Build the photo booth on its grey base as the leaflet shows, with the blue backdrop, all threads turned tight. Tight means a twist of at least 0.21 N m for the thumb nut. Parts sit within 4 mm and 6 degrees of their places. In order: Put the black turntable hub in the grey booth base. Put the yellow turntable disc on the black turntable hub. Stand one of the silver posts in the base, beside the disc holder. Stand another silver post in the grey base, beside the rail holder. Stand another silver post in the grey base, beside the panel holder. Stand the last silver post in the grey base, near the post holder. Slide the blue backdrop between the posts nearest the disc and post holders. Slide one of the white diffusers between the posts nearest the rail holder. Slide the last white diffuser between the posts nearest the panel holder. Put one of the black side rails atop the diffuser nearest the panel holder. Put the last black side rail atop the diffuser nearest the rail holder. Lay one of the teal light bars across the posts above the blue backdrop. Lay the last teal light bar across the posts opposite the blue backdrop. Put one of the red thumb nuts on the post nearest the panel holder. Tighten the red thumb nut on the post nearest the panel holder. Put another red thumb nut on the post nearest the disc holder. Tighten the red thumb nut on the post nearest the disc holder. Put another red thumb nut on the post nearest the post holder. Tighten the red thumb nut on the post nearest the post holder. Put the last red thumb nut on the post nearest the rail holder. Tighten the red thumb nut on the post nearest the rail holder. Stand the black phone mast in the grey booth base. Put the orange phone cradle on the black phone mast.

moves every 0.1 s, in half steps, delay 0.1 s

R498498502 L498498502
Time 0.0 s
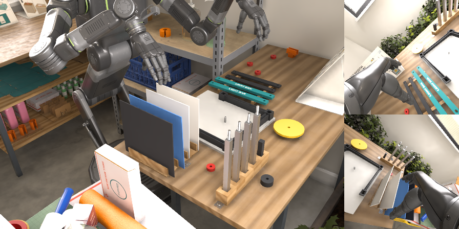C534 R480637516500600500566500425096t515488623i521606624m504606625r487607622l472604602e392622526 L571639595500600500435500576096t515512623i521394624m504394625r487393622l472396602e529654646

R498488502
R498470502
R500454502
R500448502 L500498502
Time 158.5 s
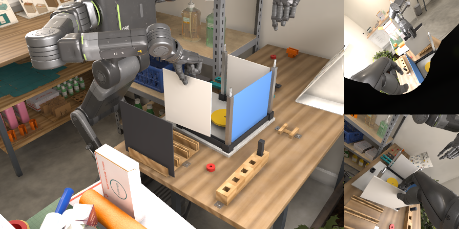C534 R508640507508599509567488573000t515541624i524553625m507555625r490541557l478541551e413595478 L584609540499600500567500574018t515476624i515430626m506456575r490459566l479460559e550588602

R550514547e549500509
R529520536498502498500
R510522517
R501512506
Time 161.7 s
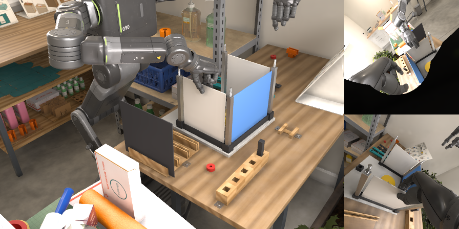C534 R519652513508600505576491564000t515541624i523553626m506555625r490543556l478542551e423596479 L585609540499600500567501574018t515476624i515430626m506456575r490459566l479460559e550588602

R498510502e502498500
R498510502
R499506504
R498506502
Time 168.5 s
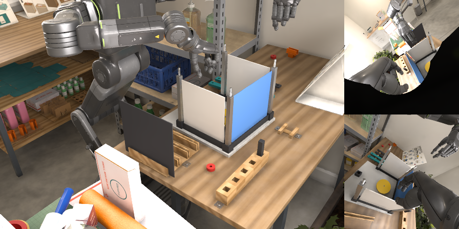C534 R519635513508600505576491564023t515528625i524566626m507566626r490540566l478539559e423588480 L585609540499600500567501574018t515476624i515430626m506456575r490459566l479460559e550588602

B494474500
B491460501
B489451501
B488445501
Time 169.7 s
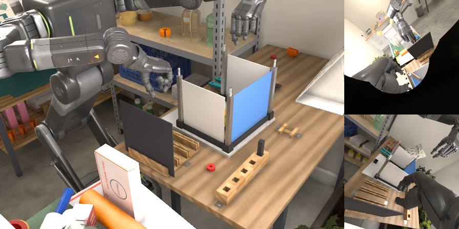C534 R483636486508600505576490564023t515528625i524566626m507566626r490540566l478539559e388588453 L548609513499600500567500574018t515476624i515430626m506456575r490459566l479460559e514588575

hold
hold
hold
hold
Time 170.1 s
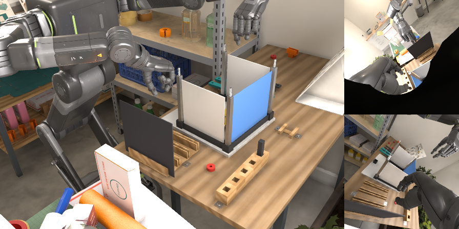C534 R484636487508600505576491564023t515528625i524566626m507566626r490540566l478539559e387588453 L549609514499600500567501574018t515476624i515430626m506456575r490459566l479460559e515588575

hold
R501498504
hold
hold
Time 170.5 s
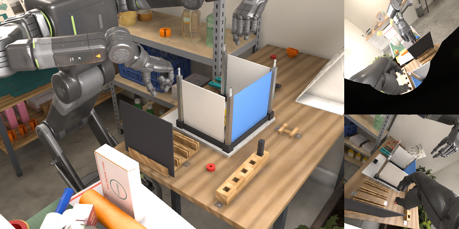C534 R484636486508600505576491564023t515528625i524566626m507566626r490540566l478539559e387588453 L549609513499600500567501574018t515476624i515430626m506456575r490459566l479460559e514588575

Li500499500
Lt500504501i500494501m500500504
Lt500515502i502483502m499496521
Lt500527501i505473501m498474543
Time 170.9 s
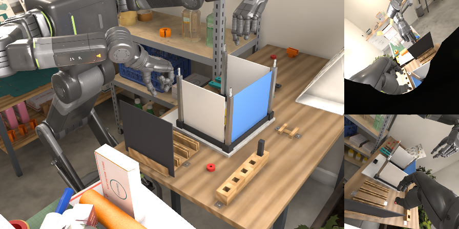C534 R484636487508600505576491564023t515528625i524566626m507566626r490540566l478539559e387588453 L549609513499600500567501574022t515479625i516426626m506456578r490459566l479460559e514588575

Lt500529498i507474498m499452544
Lt500521497i506482497m501444526
Lm502467506
Lm501482499
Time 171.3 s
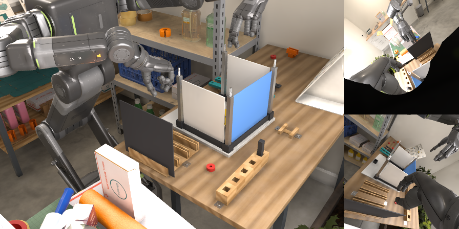C534 R484635487508600505576491564023t515528625i524566626m507566626r490540566l478539559e387588453 L549609513499600500567501574095t515511624i523397625m505404626r490459566l479460559e515588575

hold
hold
hold
L509506511500490500500t500492501i500507501m500503500
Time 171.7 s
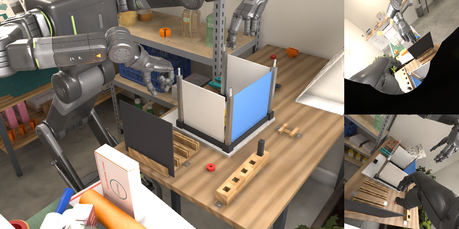C534 R484635487508600505576491564023t515528625i524566626m507566626r490540566l478539559e387588453 L549609513499600500567501574096t515512623i523394624m506393625r490459566l479460559e515588575

L519516521500480500500t500487501i500513501m500509500
L534526533500470500500t500484501i500515501m500513500
L541530538500464500500t500486500i500513500m500513500
L545532540500460500500t500486500i500513500m500512500
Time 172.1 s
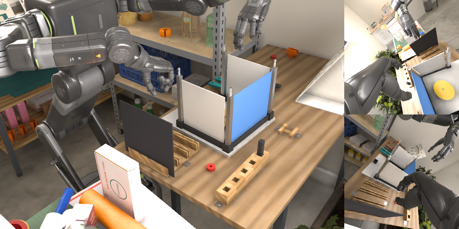C534 R484636486508600505576491564023t515528625i524566626m507566626r490540566l478539559e387588453 L554613517499600500555500583075t515497624i523409625m506405625r490459566l479460559e518595580

L543532540498458500500t500487500i500513500m500512500
L543532540498458500500t500487500i500513500m500512500
L543532538500458500500t500496500i500505500m500512500
L545534538500458500500t500498500i500504500m500510500
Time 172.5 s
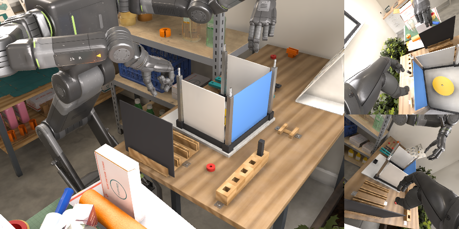C534 R484635487508600505576491564023t515528625i524566626m507566626r490540566l478539559e387588453 L563619525499600499530501595043t515481624i523425625m506420625r490459566l479460559e523607590

L545534538500460500500t500498500m500505500
L545534538500460500500m500503500
L543532538500460500500i500501500
L544532536500460498500t501491498i500505499m500506498r500500498l500500498
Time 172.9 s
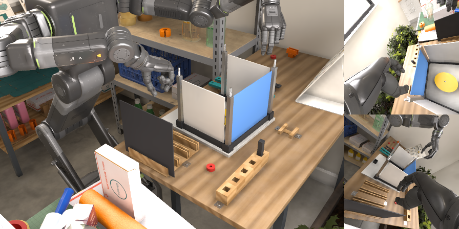C534 R484635487508600505576491564023t515528625i524566626m507566626r490540566l478539559e387588453 L573627532499600499502501600036t515479624i523428625m506428625r490459566l479460559e524614598

L544530536500460498500t500499500i500501500m500501500r500501500l500501500
L543532538500458500500m501499501
L543532538500458500500r500500501l500500501
L543532538500458500500i500499500
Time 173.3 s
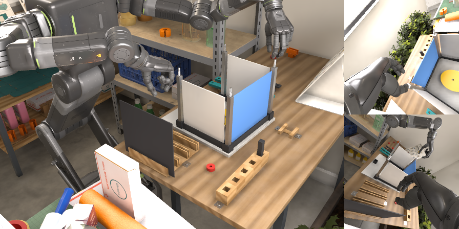C534 R484635487508600505576491564023t515528625i524566626m507566626r490540566l478539559e387588453 L582633539499600499474500596033t515477624i523429625m506429625r490460566l479461559e525620605

L544532536500460498500m500499500
L541534540500460500500
L537532539500460500500
L531532540500458500500
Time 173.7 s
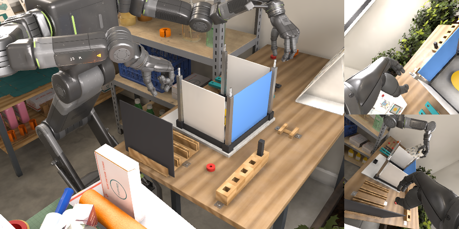C534 R484635487508600505576491564023t515528625i524566626m507566626r490540566l478539559e387588453 L591640547499600499448500586035t515478624i523428625m507428625r490460566l478461559e524624610

L527530542500460498500
L520532545500460498500
L516530547500460500500
L510532548502460500500e493520535
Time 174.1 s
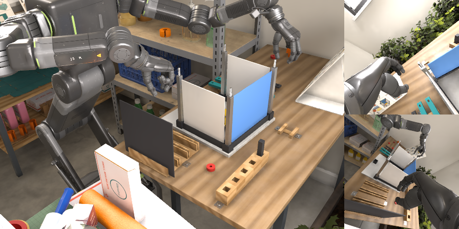C534 R484635487508600505576491564023t515528625i524566626m507566626r490540566l478539559e387588453 L596647555500600499426501568035t515478624i523428625m507428625r490460566l478461559e523628616

L508532549502458500500
L501532551500458500500
L497532554500458500500
L492532557500460500500
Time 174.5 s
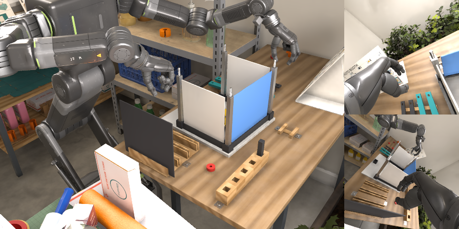C534 R484635487508600505576491564023t515528625i524566626m507566626r490540566l478539559e387588453 L598654565500600499410500544035t515478624i523428625m507428625r490460566l478461559e521633623

L488532557500460500500
L486532557500460500500
L484532556502458500500
L484532558502458500500
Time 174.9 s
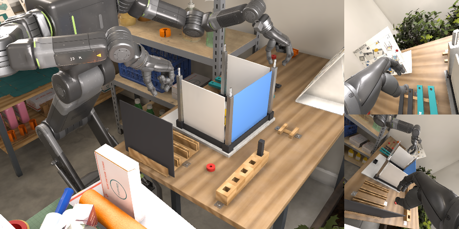C534 R484635487508600505576491564023t515528625i524566626m507566626r490540566l478539559e387588453 L596661576500600499402500518035t515478624i523428625m507428625r490460566l478461559e518638631

L484532556502460500500
L484532558500460500500
L484532558500460500500
L484532556500460500500
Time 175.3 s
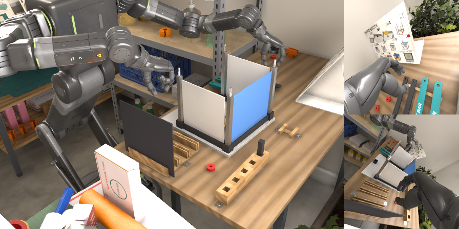C534 R484635487508600505576491564023t515528625i524566626m507566626r490540566l478539559e388588453 L594668588501600499401501490035t515478624i523428625m507428625r490460566l478461559e514642638

L484532556502458502500
L484532556502458502500
L486532557500460500500
L486532559500460500500
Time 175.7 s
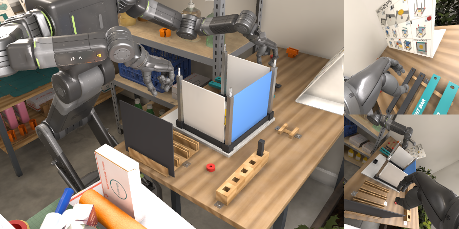C534 R484635487508600505576491564023t515528625i524566626m507566626r490540566l478539559e388588453 L591675599500600500407500462035t515478624i523428625m507428625r490460566l478461559e511645641

L484532558500458500500
L484532558502458500500e489506511
L485532554502460500500
L487530549502462500500
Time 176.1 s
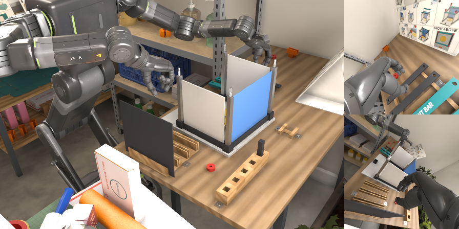C534 R484635487508600505576491564023t515528625i524566626m507566626r490540566l478539559e388588453 L589682611500600500422500438035t515478624i523428625m507428625r490460566l478461559e508648644

L489532539500468500500
L490536527500480500500
L494536517
L495524507
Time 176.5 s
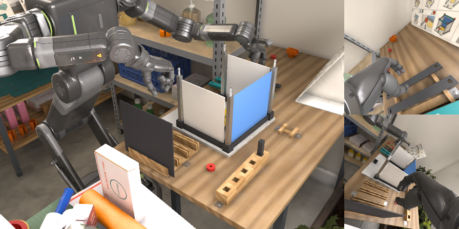C534 R484636487508600505576491564023t515528625i524566626m507566626r490540566l478539559e388588453 L587689618500600500435500424035t515478624i523428625m507428625r490460566l478461559e506650645

hold
L498498500500500500500
hold
hold
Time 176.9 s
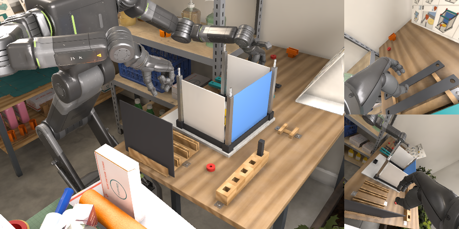C534 R484635487508600505576491564023t515528625i524566626m507566626r490540566l478539559e388588453 L587691619500600500435500424035t515478624i523428625m507428625r490460566l478461559e505651645

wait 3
L498494498
hold
hold
L498498500
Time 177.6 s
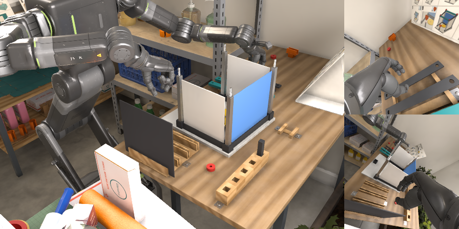C534 R484635487508600505576491564023t515528625i524566626m507566626r490540566l478539559e388588453 L588691618500600500435500424035t515478624i523428625m507428625r490460566l478461559e506650645

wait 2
L496510499
L496522499
L494532499
L496532497t500498500i500502500m500503500
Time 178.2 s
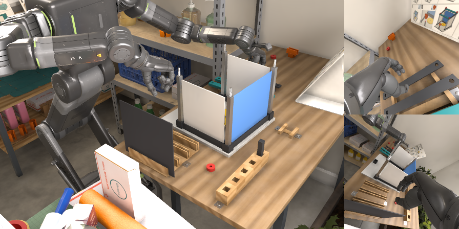C534 R484635487508600505576491564023t515528625i524566626m507566626r490540566l478539559e388588453 L588694618500600500435500424035t515478624i523428625m507428625r490460566l478461559e505651644

L496530497t500495500i500504500m500505500
L496526499m500505500
L496514499t500496500i500504500m500506500
L496504499t500496500i500504500m500506500
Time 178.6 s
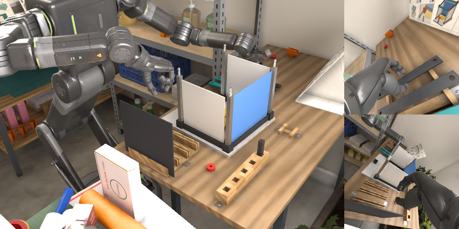C534 R484636487508600505576491564023t515528625i524566626m507566626r490540566l478539559e388588453 L587700618500600500435500424027t515474624i523432625m507432626r490460566l478461559e504653643

Li500504500m500506500
Lt500501500i500504500m500501499
Li500504500
Lt500498499i500499500m500502499
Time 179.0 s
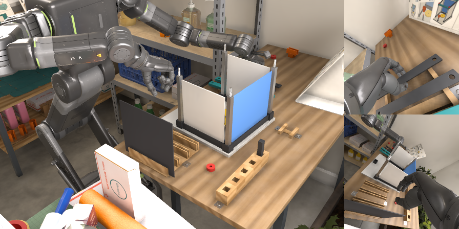C534 R484635487508600505576491564023t515528625i524566626m507566626r490540566l478539559e388588453 L587701618500600500435500424022t515473625i523436625m507437626r490460566l478461559e504654643

Lt501486497i500503499m499507498r500500499l501500499
Lt502476493i499508497m499512496r500500497l501500497
Lt503471490i498513496m499515494
Li498513495r500500497l501500497
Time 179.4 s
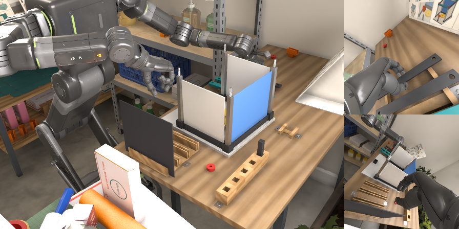C534 R484635487508600505576491564023t515528625i524566626m507566626r490540566l478539559e388588453 L587701618500600500435500424019t515471624i524437625m506437625r490460564l479461557e504654643

Lm499515493r500500497
Ll501500498
Li498512496r500500497l500500498
Le507488509
Lr500499497l500500498e515472520
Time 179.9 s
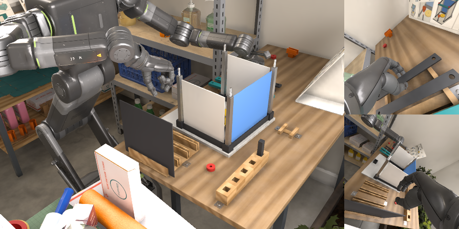C534 R484636487508600505576491564023t515528625i524566626m507566626r490540566l478539559e388588453 L587701618500600500435500424018t515471624i523437625m506438625r490460560l479461554e504654643

L498496500e523458527
Le525454525
Lt502473490r500499498l500499499e523454521
L498496500500500500500e522454519
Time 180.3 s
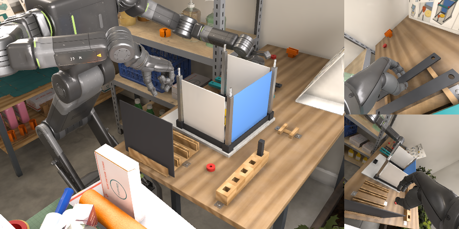C534 R484636487508600505576491564023t515528625i524566626m507566626r490540566l478539559e388588453 L587701618500600500435500424018t516471624i523437625m506438625r490459558l479461552e507647647

Le520454515
Lr499499499l500499499e521456511
Le519458509
Le517460506
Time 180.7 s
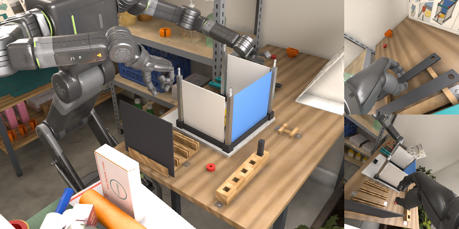C534 R484635487508600505576491564023t515528625i524566626m507566626r490540566l478539559e388588453 L587701618500600500435500424018t515471624i523437625m506438625r490458556l478459551e512638650

Le516460504
Le516460500
L496498499e516462498
Le514466498
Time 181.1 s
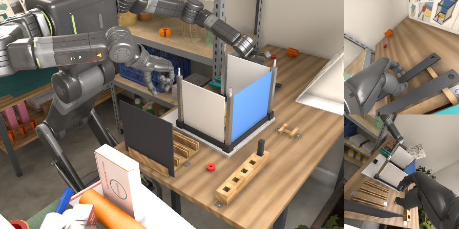C534 R484635487508600505576491564023t515528625i524566626m507566626r490540566l478539559e388588453 L587701618500600500435500424018t515471624i523437625m506438625r490458556l478459551e515630651

Le512468498
Lt501473490r500499500l500499500e513468494
Le513466492
Le511468493
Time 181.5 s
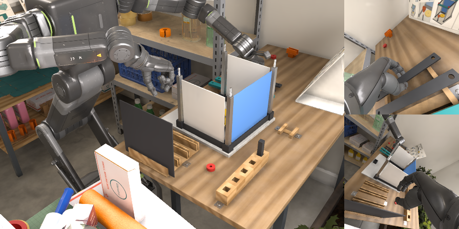C534 R484635487508600505576491564023t515528625i524566626m507566626r490540566l478539559e388588453 L587701618500600500435500424018t515471624i523437625m506438625r490457556l478458551e518623650

Le511470491
hold
hold
hold
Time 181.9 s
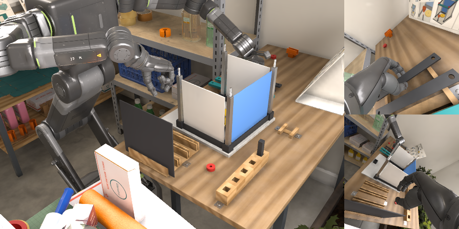C534 R484635487508600505576491564023t515528625i524566626m507566626r490540566l478539559e388588453 L587701618500600500435500424018t515471624i523437625m506438625r490457556l478458551e520618649

L498470500
L498440500e500472514
L498408500
L496392499
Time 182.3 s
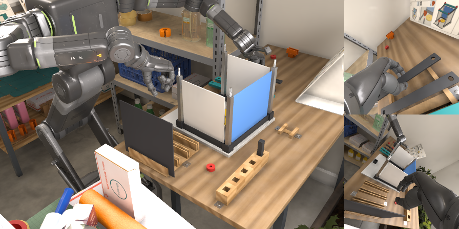C534 R484636487508600505576491564023t515528625i524566626m507566626r490540566l478539559e388588453 L587694618500600500435500424018t515471624i523437625m506438625r490457556l478458551e519615650

L498382500
L498380500
L498384500
L498382500
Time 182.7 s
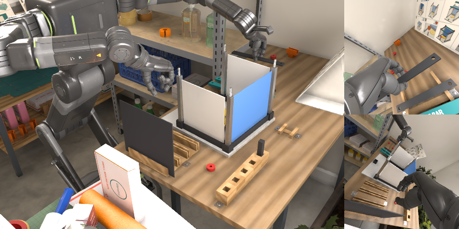C534 R484635487508600505576491564023t515528625i524566626m507566626r490540566l478539559e387588453 L587672618500600500435500424018t515471624i523437625m506438625r490457556l478458551e518608656

L498382498t500473490m500515493
L495382491e502470498
L489386476e508470487
L481396459e513472476
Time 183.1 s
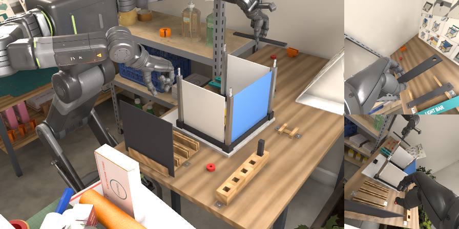C534 R484635487508600505576491564023t515528625i524566626m507566626r490540566l478539559e388588453 L587649617500600500435500424018t514471624i523438625m507438625r490457556l478458551e517603657

L472416436e519480462
L465438415500502500500e522484453
L459464400e526488441
L457480395e525492435
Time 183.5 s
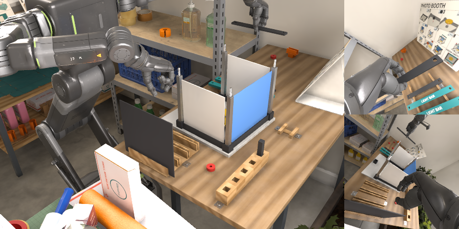C534 R484636487508600505576491564023t515528625i524566626m507566626r490540566l478539559e388588453 L582634604500600500434500425018t514471624i523438625m507438625r490457556l478458551e520599651

L456492393502502500500e525486431
Re500500500 L456496393t503473490m498516493e520470426
L456498393500502502500e514456423
L453498395e508448422
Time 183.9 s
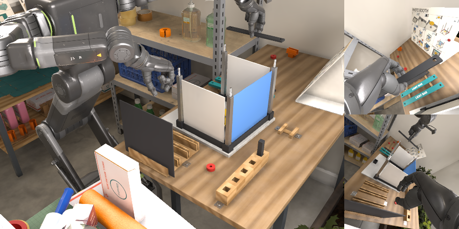C534 R484635487508600505576491564023t515528625i524566626m507566626r490540566l478539559e388588453 L573633583500600501434501425018t514471624i523438625m506438625r490457556l478458551e525595637

L449496394500502500500e503446418
L445496398500502500500e497446417
L439496401e491446414
L434496404498502500500e483440413
